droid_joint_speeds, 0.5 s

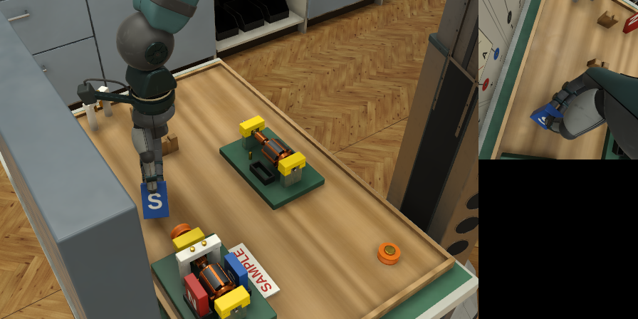R joints -17 79 66 33 113, 631 205 74, 8 60 -79, -7 -79 -61, 9, tips 16 35 122, 23 59 125, 6 59 124. Torso joints 930. Base. Camera 630 792 665, -17 -71 -69, -97 24 -1

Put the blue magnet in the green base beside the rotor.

[0.03, -0.46, 0.97, -0.95, -1.15, 1.00, 0.000, 0.000, 0.000, 0.000, 0.000, 0.000, 0.000, -0.002, 0.000, 0.000, 0.000, 0.000, 0.000]
